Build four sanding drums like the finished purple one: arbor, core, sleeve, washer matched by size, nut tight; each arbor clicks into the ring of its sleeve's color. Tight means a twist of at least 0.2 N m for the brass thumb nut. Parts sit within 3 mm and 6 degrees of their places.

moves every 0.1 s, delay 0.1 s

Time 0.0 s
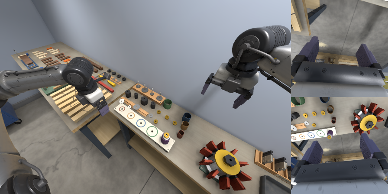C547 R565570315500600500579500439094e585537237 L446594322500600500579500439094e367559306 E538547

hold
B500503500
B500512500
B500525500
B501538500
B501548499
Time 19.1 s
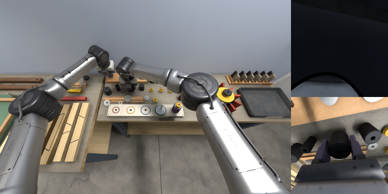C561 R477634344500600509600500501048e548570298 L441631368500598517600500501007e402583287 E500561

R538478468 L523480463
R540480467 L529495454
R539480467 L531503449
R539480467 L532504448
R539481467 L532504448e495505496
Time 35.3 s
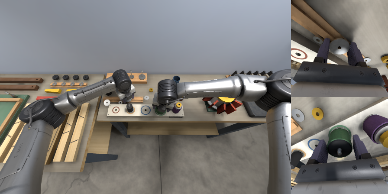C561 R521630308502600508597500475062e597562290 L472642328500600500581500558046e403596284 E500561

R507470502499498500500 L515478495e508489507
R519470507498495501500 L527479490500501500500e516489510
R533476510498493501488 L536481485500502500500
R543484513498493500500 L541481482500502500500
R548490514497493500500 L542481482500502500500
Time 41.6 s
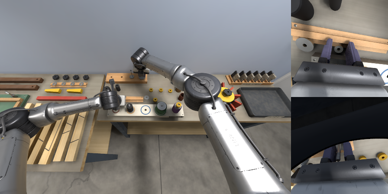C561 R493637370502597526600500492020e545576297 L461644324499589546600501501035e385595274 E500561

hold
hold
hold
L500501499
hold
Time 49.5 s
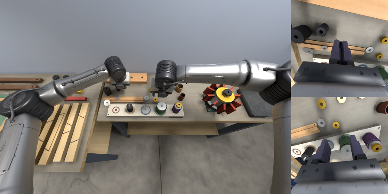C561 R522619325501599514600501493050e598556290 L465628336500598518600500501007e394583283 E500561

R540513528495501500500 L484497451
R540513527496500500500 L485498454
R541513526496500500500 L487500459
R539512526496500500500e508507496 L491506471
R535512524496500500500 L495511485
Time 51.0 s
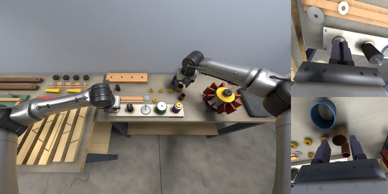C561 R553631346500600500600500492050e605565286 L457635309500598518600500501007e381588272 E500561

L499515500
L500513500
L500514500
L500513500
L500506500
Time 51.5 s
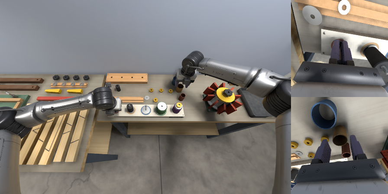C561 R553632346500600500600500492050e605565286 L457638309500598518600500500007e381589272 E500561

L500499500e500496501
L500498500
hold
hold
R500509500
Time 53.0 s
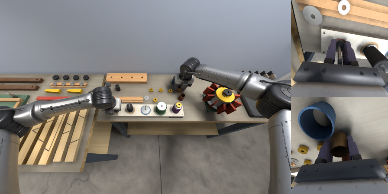C561 R553641346500600500600500492037e604570287 L457637309500598518600500501020e381588272 E500561

R488481494 L500472501499500500533
R473479487 L498460503498500500500
R458482480 L496456507497500500500
R448484474e480488510 L488469520496500501500
R443482472e475484511 L481489533494500501500
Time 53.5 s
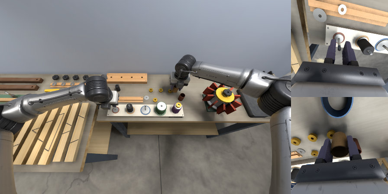C561 R539632339500600500600500492037e599564290 L456620311500599515600500500025e380579274 E500561

R443481472 L478508540494500500500
R443482472 L477520540495500500500
R443482471 L477525539495500500500e507504505
R443482471 L478525537495500500500
R442481471 L483519531496500500500
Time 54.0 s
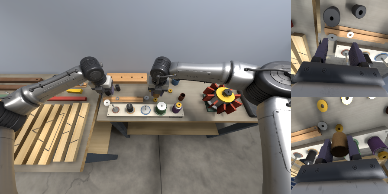C561 R509622323500600500600500492037e581557296 L444626332500600503600500501053e384580276 E500561

R443482471 L488515521
R448484474 L494508510
R456487478
R469497485 L500501500500500500500
R483507491e482502501 L500501500
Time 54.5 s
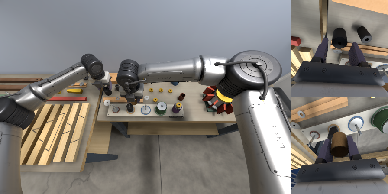C561 R481614309500600500600500492037e560554298 L439631340500600500600500500053e386582278 E500561

R494508496e494500500
R499503499e498500500
hold
hold
R500508501
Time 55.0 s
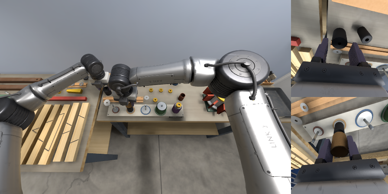C561 R478616308500600500600500492037e558554298 L439631340500600500600500500053e386582278 E500561

R500516501
R500517500
R500513500
R500507500
hold
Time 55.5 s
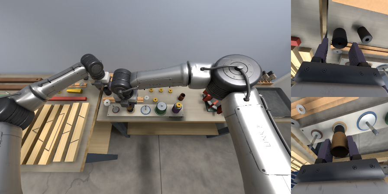C561 R478623308500600500600500492037e558558298 L439631340500600500600500500053e386582278 E500561

hold
R500512500 L500510500
R500524500 L500520500
R500525500 L500523500
R500519500500500500510 L500518500500500500482
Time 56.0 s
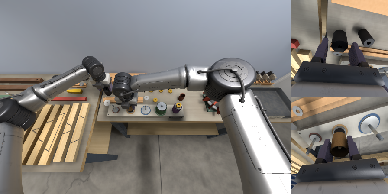C561 R478629308500600500600500492037e557563299 L439637340500600500600500501053e387585277 E500561

R500511500500500500508 L500511500
hold
hold
hold
hold
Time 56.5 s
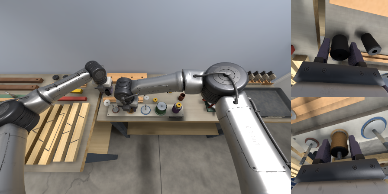C561 R478633308500600500600500492045e556565299 L439641340500600500600500501040e387587277 E500561

R500497501
R500486501
R502474502500500500513 L501497500
R511467508500501500500 L503486499
R522468516500503500500 L508475497
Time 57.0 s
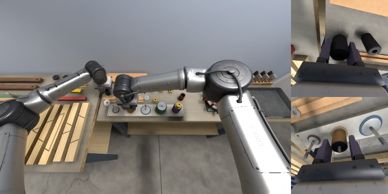C561 R479626309500600500600500492045e559559298 L439640340500600500600500501039e387586277 E500561

R534483525500503500500 L521473490
R543500531500503500500 L534477482
R548510534500503500500e535504496 L541480477e512491510
R549511535500503500500 L543482477
R548509536500503500500 L543483477
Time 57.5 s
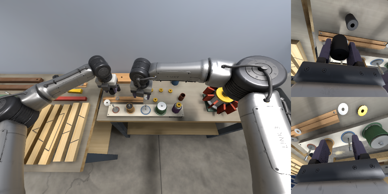C561 R500622324500600500599500486058e577558297 L454627332500600501600500501039e391581282 E500561

R549510536500503499500 L544484477
R549510536500503499500 L544484476
R549510535500504500500 L544483477
R548509535500504500500 L543483477e528492514
R548509535501503500500 L543484477e530489514
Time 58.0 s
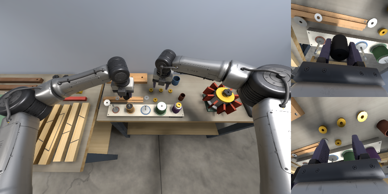C561 R526627344500600499598500480058e589564294 L478618319500600500600500501039e405579289 E500561

R546510534501503500500 L542484477e533493513
R543509531500503500500 L539486479e532495511
R532506524500502500500 L530495484
R521504517 L519504489
R509502508 L508507494
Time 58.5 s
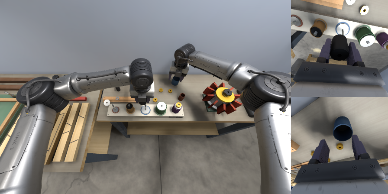C561 R548631360499600499597500475058e591568293 L498612309500600500600500501039e419577294 E500561

R502501502 L502507498
hold
L500501501
hold
hold
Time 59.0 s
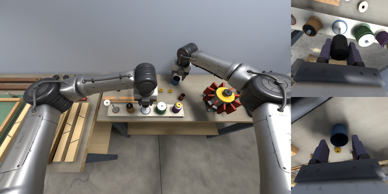C561 R550632361500600500597500475058e591568293 L499615308500600500600500501039e419578294 E500561

R500500500500501500500 L500506500
L500511500
R500500500 L500509500
L500504499
L500503499
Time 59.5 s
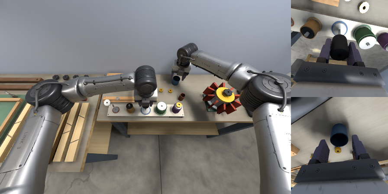C561 R550632361500600500597500475058e591568293 L500618308500600500600500501039e419580294 E500561

L500504500
hold
hold
hold
R500510501 L500509500
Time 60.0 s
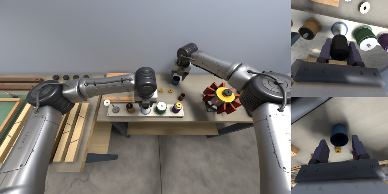C561 R550632361500600500597500475058e591568293 L500619308500600500600500501039e419580294 E500561

R500520501 L500519500
R500523500 L500526500
R499519500 L500527500
R500511500 L500523500
R500504500500500500484 L500515500500500500510
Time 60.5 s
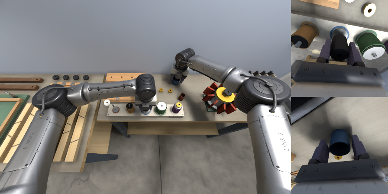C561 R549641361500600499597500475058e589574293 L500630308500600500600500500039e419587292 E500561

L500507500500500500509
hold
hold
hold
hold
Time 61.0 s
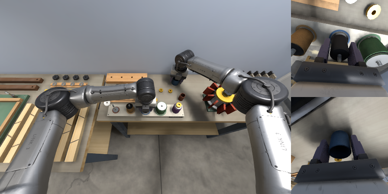C561 R549641361500600500597500475046e589574293 L500633308500600500600500500048e419589292 E500561

R500498500 L500498500
R498489497 L500487500
R493481492500500500497 L499475502
R483479483501500500497e508481498 L492467508e495477503
R473483473500500500497 L483467515500500500489e486478500
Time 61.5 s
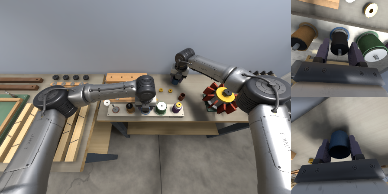C561 R547636359500600500597500475045e592569293 L499626309500600500600500500048e418583293 E500561

R465483464500500500497 L472480523e479487496
R462483459499500500497 L465496529e475495493
R461481458499500500497 L463504531
R460481459500500500497 L463506532
R459481458500500500497 L463507532
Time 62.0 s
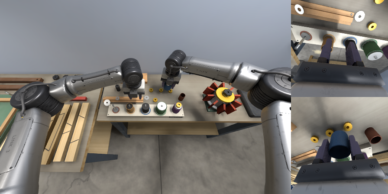C561 R528626339500600500597500475045e593560292 L483620322500600500600500500037e407580290 E500561

R460481457499500500497 L462507532
R460481458499500500497 L462507532
R460481459499500500497 L463507532
R464483464499500500497 L466509530
R471488470500500500497e481487503 L469512526
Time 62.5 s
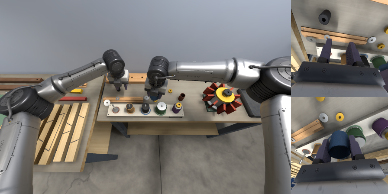C561 R507616316500600500597500475045e583553294 L462624339500600500600500500037e400581286 E500561

R481498479500500501497 L480517517e497503498
R489507488 L492518508
R496508495 L498512502
L500505500
hold
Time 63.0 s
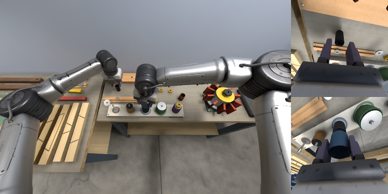C561 R500616308500600500597500475045e579552295 L454631346500600500600500500037e399582286 E500561

hold
hold
L500509500
L500519500
L501523500
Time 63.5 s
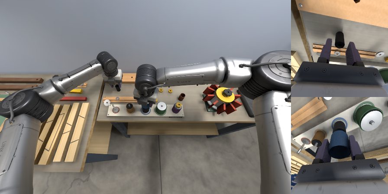C561 R500616308500600500597500475045e579552295 L454635346500600500600500501037e399584286 E500561

L501519500
L500511500
hold
hold
L500500500500500500482
hold
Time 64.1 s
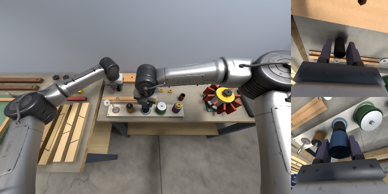C561 R500616308500600500597500475045e579552295 L455641346500600500600500501037e400587285 E500561

hold
hold
hold
hold
L500498499
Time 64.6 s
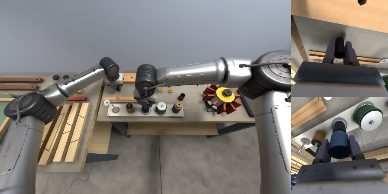C561 R500616308500600500597500475045e579552295 L455641346500600500600500501023e400587285 E500561

L500489497500500500496
L500479492
L501474481
L501474469
L502474462e479487490
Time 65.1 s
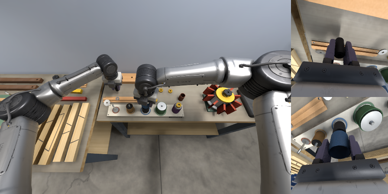C561 R500616308499600500597501475045e579552295 L455629336500600501600500501023e394583283 E500561

L502473460e480486490
L502472461e483486491
L502473461
L502474461
L502477464
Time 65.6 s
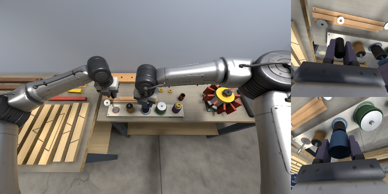C561 R500616308499600500597501475045e579552295 L456616317500600501600500501023e385577278 E500561

L501487473
L501498482
L501505491
L501507497
hold
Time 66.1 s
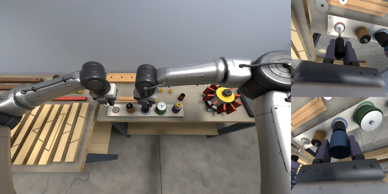C561 R500616308500600500597500475045e579552295 L457614308500600500600500501023e382576276 E500561

hold
hold
R499508500 L500506501
R499516500 L500510501
R500518500500500500497 L500509500
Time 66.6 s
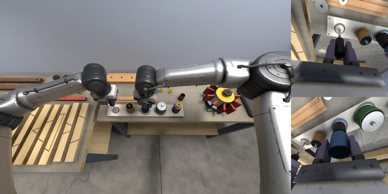C561 R500620308500600500597500475045e578554296 L457617308500600500600500501023e382578275 E500561

R500513500500500500497 L500504499
R500507500500500500497 L500503500
R500502500500500500497 L500504500
R500500500500500500497
R500500500500500500497 L500501500500500500505
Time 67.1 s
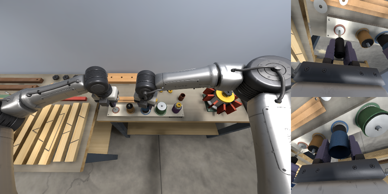C561 R500623308500600500597500475045e578557296 L457619308500600500600500501024e382579275 E500561

R500500500500500500497
R500500500500500500497
R500500500500500500497
R500500500500500500497
R500500500500500500497
R500500500500500500497
R500500500500500500497
R500499500500500500497
R500499500500500500497
R500500500500500500497
R500507501500500500497 L500505500
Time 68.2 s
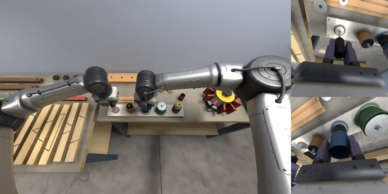C561 R500623308500600500597500475045e578557296 L457619308500600500600500501024e382579275 E500561

R500519501500500500497 L500513500
R500525500 L500522500
R500523499 L500527500
R500515499 L500526500
R500506500 L500519500
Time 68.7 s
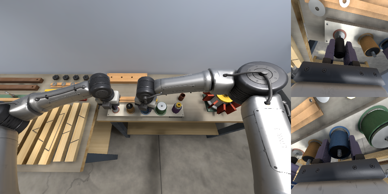C561 R500633308500600500597500475045e577563297 L457630308500600500600500501024e383585274 E500561

R500501501500500500510 L500511500500500500510
R500500501500500500508 L500504500500500500508
R500500500 L500501500
hold
hold
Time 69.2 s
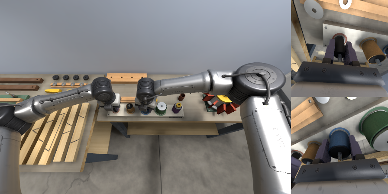C561 R500634308500600500597500475054e577563297 L457633308500600500600500501032e383586274 E500561

hold
R500493500
R500481500
R505470502500498500500 L500492500500501500500
R515465506500495500500 L500477500500503500500e500486503
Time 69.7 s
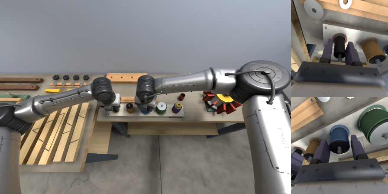C561 R500626308500600500597500476053e579559296 L457632308500600500600500500032e383586274 E500561

R528473511500493500489 L506465504500510500511e504479508
R539489515500493500500 L516460509500521500500
R545501518500493499500e535500488 L529470514500529500500
R547506518500493499500e534502487 L540491520500531500500
R547507518500493500500e532502486 L546509523500531501500
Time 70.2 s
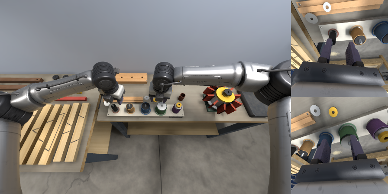C561 R520620317500600500599500489042e596556290 L468617314500600500592500461043e393577283 E500561

R547507517500493500500e531504485 L547517524500531500500
R546506518500493500500 L547519524500531500500
R545507518500493500500 L546519524501530500500
R544509517500493500500 L543523522501530500500
R542511516500493500500 L539531520500531500500
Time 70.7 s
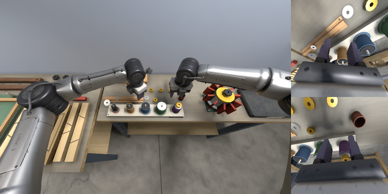C561 R545624326499600500600501502042e611559282 L493627327499600500556500417043e418581293 E500561

R532515512500494499500 L528534515500527500500
R518519506500495499500 L515531508501521499500
R505516502 L503522503501513500500
R500508501 L499510501
R500501501501500500500
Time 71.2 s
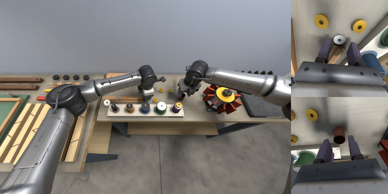C561 R555632330500600499600500509042e615563280 L501640331499600500526500403043e429587294 E500561

L501500500500500499500
hold
L499501500
L500504500
L500511500
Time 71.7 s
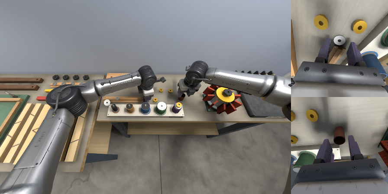C561 R555632330500600500600500509042e615563280 L501641331500600500526500403043e428588294 E500561

L500515499e503504500
L500515500
L500510501500500500479
L500505500
hold
